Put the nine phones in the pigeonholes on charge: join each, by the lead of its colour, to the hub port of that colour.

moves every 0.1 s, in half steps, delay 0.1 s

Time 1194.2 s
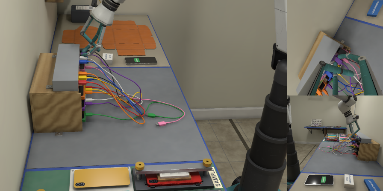C530 R448638565450586496586550512046t500553654i513510697m484511697e532556641

R524478500i520498504m486498504
R535490501i512499504m492495503
R539500502497500510500i494498501m506495500
R541508504495500521500i486499499m509497500
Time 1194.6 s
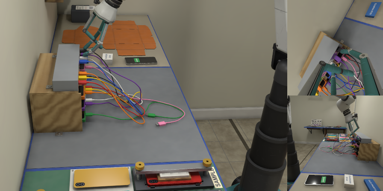C530 R451636565449586496585551512065t500553654i533509702m471507702e533556643

R537518503492498529500i477500495
R529524502490498532500i479502494m502499500
R518526499493498523500i495501498
R512520498496498515500i506500501
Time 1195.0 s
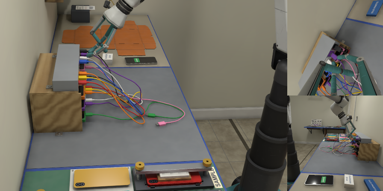C530 R455638566438578493577562510044t500553654i507510697m480505701e537558648

R508512497i509500502
hold
Ri503500501
hold
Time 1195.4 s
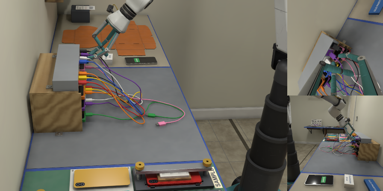C530 R455640566435575491575566510049t500553654i517510699m479505701e538559649

hold
R504494501
R503492504
hold
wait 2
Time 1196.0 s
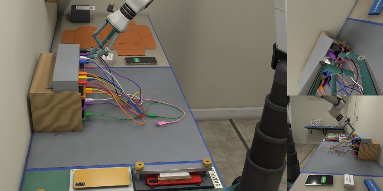C530 R455640566435575491575566510049t500553654i517510700m479505701e539559650

hold
Ri496498500m506502499
Rm507503499
hold
Rm502501499
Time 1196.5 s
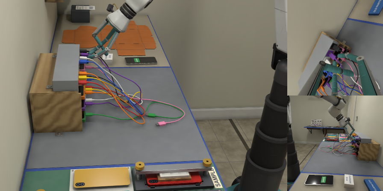C530 R455640566435575491575566510044t500553654i514508700m485507700e539559650

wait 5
Ri492496500m508495500
hold
hold
Ri496497499m507496499
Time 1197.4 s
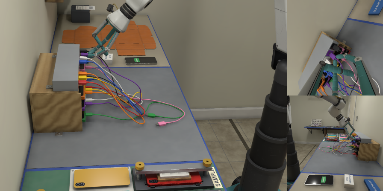C530 R455640566435575491575566510035t500553654i508505700m491505700e539559650

Ri494496499m509495498
Ri492495498m511493497
Ri490494497m513492495
Ri488494495m515492493
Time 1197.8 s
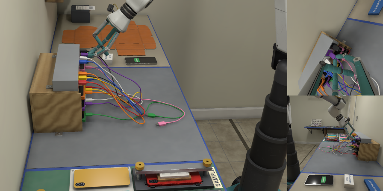C530 R456640566435575491575566510034t500553654i508503701m492504701e539559650

R500496498i486494493m515492492
hold
hold
hold
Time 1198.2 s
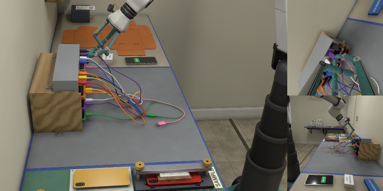C530 R456640566435576491575566510033t500553654i508502699m492502700e539559650

R498494498499500496500
R497494496501500492500
R495492497502500488500
R495490495502500486500
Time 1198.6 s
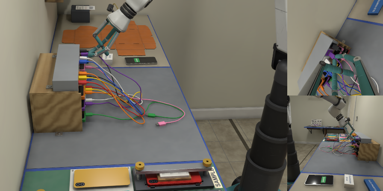C530 R456640566437577491576564511033t500553654i508502699m493502700e538559649

R493490495
R491490495
R487492496i497502501m502502500
R485492496i494502500m504502499
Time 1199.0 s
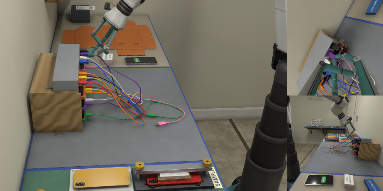C530 R456639566442581492580559511033t500553654i508503699m493503700e537558648

R485492496i492501500m506500499
R485494496i490496498m507495498
R485494496i489489496m509488496e497494494
R483494496i489483493m512482494
